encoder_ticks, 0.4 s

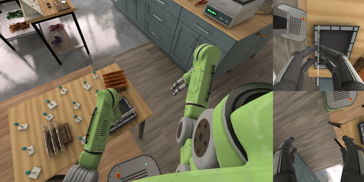R joints 36 -29 85 58 116 153 1, 384 -414 973, 0 0 -100, 19 98 0, 126, tips 18 -74 147, 18 74 147, -18 74 147, -18 -74 147. L joints -32 -14 39 84 127 140 -7, 391 2 854, 0 0 -100, 97 25 0, 0, tips 18 6 146, 18 -7 146, -18 -6 146, -18 6 145. Torso joints 756. Base. Camera 98 -24 1588, 51 -17 -84, -32 -95 0
2453,1723,3015,2709,3369,3785,2063,126,18,-74,147,18,74,147,-18,74,147,-18,-74,147,1683,1894,2487,3003,3487,3636,1970,0,18,6,146,18,-7,146,-18,-6,146,-18,6,145,756,0,0,2048

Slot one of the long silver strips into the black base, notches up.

2454,1723,3015,2709,3369,3785,2063,126,18,-74,147,18,74,147,-18,74,147,-18,-74,147,1696,1904,2424,3017,3570,3549,2022,0,18,-18,131,18,28,122,-18,28,122,-18,-27,122,756,0,0,2048
